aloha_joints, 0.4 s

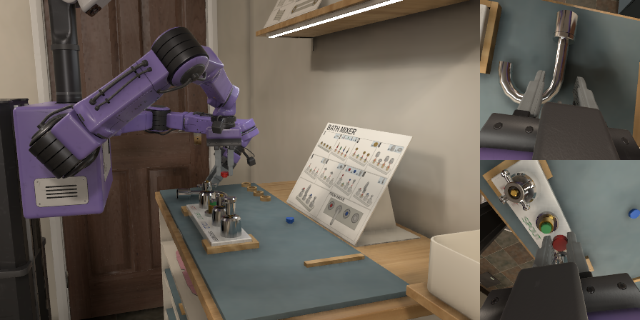R joints 129 12 63 96 -27 -86 14, 442 13 157, 0 0 -100, 98 -18 0, 22. L joints 91 50 83 85 -9 -144 -81, 448 276 69, -58 -3 -81, -6 100 0, 44. Torso joints 720. Base. Camera 226 -1140 395, 22 96 -17, 98 -22 -1
[1.590, 0.874, 1.443, 1.487, -0.151, -2.522, -1.417, 0.47, 2.258, 0.209, 1.099, 1.680, -0.467, -1.505, 0.251, 0.23, 0.720, 0.000, 0.000, 0.000]

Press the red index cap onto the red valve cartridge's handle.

[1.592, 0.872, 1.442, 1.486, -0.149, -2.522, -1.415, 0.47, 2.244, -0.009, 1.151, 1.596, -0.442, -1.444, 0.352, 0.00, 0.720, 0.000, 0.000, 0.000]
